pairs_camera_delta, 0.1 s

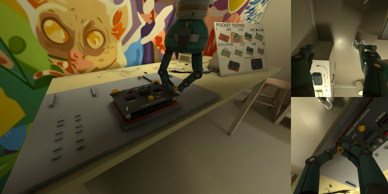R 85 -32 287, -3 85 53, -95 -18 24, 8, tips 0 -14 145, 12 12 146, -12 12 146. L -558 -81 -219, 0 86 51, 86 -27 44, 126, tips 0 75 145, 12 -74 147, -12 -74 147. Base. Head -31 31. Camera 203, 0 -86 -51

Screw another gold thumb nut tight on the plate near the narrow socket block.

R: position x=+1 y=+3 z=+2 grip=-8 thumb thumb_x=+0 thumb_y=+10 thumb_z=-4 index index_x=+0 index_y=-7 index_z=-3 middle middle_x=+0 middle_y=-8 middle_z=-4 | L: position x=+0 y=+0 z=+0 | base forward=+0 left=+0 turn_left=+0.0 | head pan=+0.1 tilt=+0.0
